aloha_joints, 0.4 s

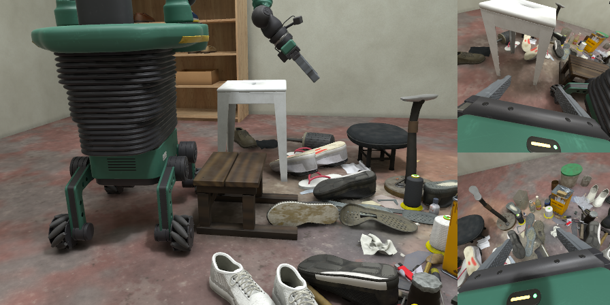R joints 62 52 -42 136 -28 -49 -135, -16 -648 544, -6 -66 -75, -100 9 0, 110. L joints 25 86 25 92 51 34 20, 448 3 392, 0 -81 -58, -100 0 -2, 110. Torso joints 334. Base. Camera -1319 -466 687, 95 8 -30, 8 -100 -3
[0.442, 1.501, 0.442, 1.605, 0.882, 0.593, 0.358, 1.00, 1.081, 0.913, -0.735, 2.371, -0.493, -0.850, -2.360, 1.00, 0.334, 0.000, 0.000, 0.000]

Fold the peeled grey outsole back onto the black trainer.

[0.462, 1.371, 0.463, 1.723, 0.898, 0.589, 0.386, 1.00, 1.078, 0.900, -0.739, 2.374, -0.501, -0.842, -2.359, 1.00, 0.289, 0.000, 0.000, 0.000]
